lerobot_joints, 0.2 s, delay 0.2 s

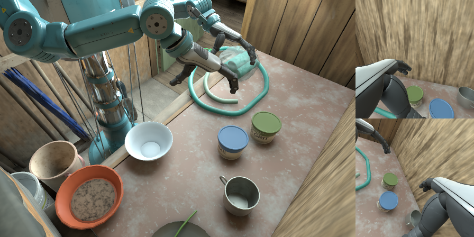R joints 63 8 -52 67 46 -69 9, 588 -11 1134, -2 2 -100, 82 58 -1, 96, tips 15 -31 111, 21 124 112, 4 125 113. L joints 12 13 -11 106 4 -55 65, 551 186 1087, 46 -52 -72, -82 -57 -12, 96, tips 15 26 115, 21 -120 115, 4 -120 117. Torso joints 500. Camera 854 -403 1546, -44 49 -75, 74 67 0
{"right_j1.pos": 63.1, "right_j2.pos": 8.2, "right_j3.pos": -52.1, "right_j4.pos": 67.0, "right_j5.pos": 46.2, "right_j6.pos": -68.8, "right_j7.pos": 8.9, "right_grip.pos": 100, "right_thumb_x.pos": 15.0, "right_thumb_y.pos": -31.0, "right_thumb_z.pos": 111.3, "right_index_x.pos": 21.1, "right_index_y.pos": 124.3, "right_index_z.pos": 112.0, "right_middle_x.pos": 3.9, "right_middle_y.pos": 125.3, "right_middle_z.pos": 112.8, "left_j1.pos": 12.5, "left_j2.pos": 12.7, "left_j3.pos": -11.4, "left_j4.pos": 106.3, "left_j5.pos": 4.4, "left_j6.pos": -55.5, "left_j7.pos": 64.6, "left_grip.pos": 100, "left_thumb_x.pos": 15.1, "left_thumb_y.pos": 26.0, "left_thumb_z.pos": 114.7, "left_index_x.pos": 21.1, "left_index_y.pos": -119.9, "left_index_z.pos": 115.1, "left_middle_x.pos": 4.0, "left_middle_y.pos": -120.2, "left_middle_z.pos": 116.7, "t1.pos": 499.9}

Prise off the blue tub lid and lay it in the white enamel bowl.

{"right_j1.pos": 66.6, "right_j2.pos": 2.2, "right_j3.pos": -52.1, "right_j4.pos": 57.3, "right_j5.pos": 50.5, "right_j6.pos": -66.4, "right_j7.pos": -0.1, "right_grip.pos": 100, "right_thumb_x.pos": 15.2, "right_thumb_y.pos": -31.3, "right_thumb_z.pos": 111.2, "right_index_x.pos": 21.0, "right_index_y.pos": 124.5, "right_index_z.pos": 111.9, "right_middle_x.pos": 3.9, "right_middle_y.pos": 125.2, "right_middle_z.pos": 112.9, "left_j1.pos": 13.0, "left_j2.pos": 9.2, "left_j3.pos": -15.2, "left_j4.pos": 100.3, "left_j5.pos": -9.2, "left_j6.pos": -45.0, "left_j7.pos": 88.6, "left_grip.pos": 100, "left_thumb_x.pos": 15.0, "left_thumb_y.pos": 26.7, "left_thumb_z.pos": 114.1, "left_index_x.pos": 21.1, "left_index_y.pos": -120.2, "left_index_z.pos": 115.0, "left_middle_x.pos": 4.0, "left_middle_y.pos": -120.5, "left_middle_z.pos": 116.6, "t1.pos": 500.6}
